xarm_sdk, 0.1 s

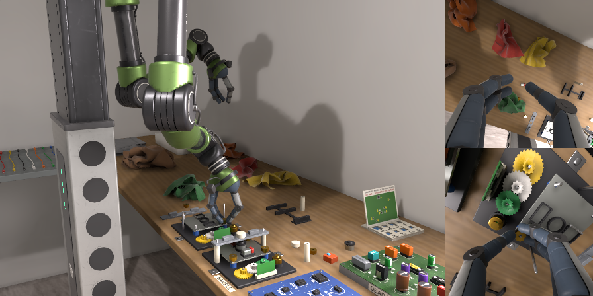R 245 -112 841, 0 1 -100, -62 79 1, 8, tips 0 -14 144, 12 7 146, -12 14 147. L 466 289 1141, 27 5 -96, 29 -96 3, 20, tips 0 20 146, 12 -18 147, -12 -18 147. Base. Camera -327 -1188 1330, 46 86 -22, 88 -47 -2
right.set_servo_cartesian([245.0, -112.4, 841.3, 179.4, 0.5, -142.0])
right.set_gripper_position(52)
right.move_thumb(0.0, -14.0, 144.0)
right.move_index(11.5, 7.5, 145.6)
right.move_middle(-11.5, 14.3, 146.5)
left.set_servo_cartesian([466.2, 288.8, 1141.0, 178.2, -16.1, 17.2])
left.set_gripper_position(138)
left.move_thumb(0.0, 19.7, 145.8)
left.move_index(11.5, -17.9, 147.0)
left.move_middle(-11.5, -17.9, 147.0)
base.move(0.0, 0.0, 0.0)

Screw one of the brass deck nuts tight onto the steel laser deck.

right.set_servo_cartesian([246.8, -111.9, 842.1, 179.5, 0.0, -173.7])
right.set_gripper_position(0)
right.move_thumb(0.0, -4.9, 140.2)
right.move_index(11.5, -0.4, 142.6)
right.move_middle(-11.5, 3.3, 142.6)
left.set_servo_cartesian([466.6, 289.4, 1140.7, 178.2, -16.0, 17.2])
left.set_gripper_position(137)
left.move_thumb(0.0, 19.4, 145.7)
left.move_index(11.5, -17.8, 147.0)
left.move_middle(-11.5, -18.0, 147.0)
base.move(0.2, 0.0, 0.0)
